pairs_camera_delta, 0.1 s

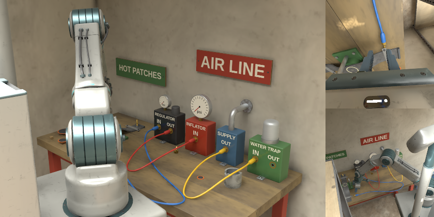R -267 103 1548, -16 83 53, -82 19 -54, 30. Camera 660, 0 -95 -31

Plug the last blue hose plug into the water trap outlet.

position x=-11 y=+14 z=-2 rotation rx=+0.3 ry=-5.0 rz=-1.2
